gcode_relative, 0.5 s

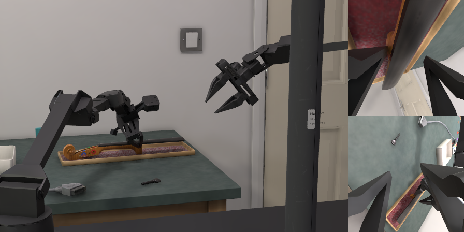R 413 -39 202, 2 76 -65, 1 65 76, 40. L 691 124 53, 50 -42 -76, 86 8 51, 49. Camera -1058 425 461, 96 -23 -18, -24 -97 -1

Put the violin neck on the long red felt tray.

T2 G91 G1 X-29.9 Y10.7 Z45.9 A0.4 B0.5 C0.3 S49.1
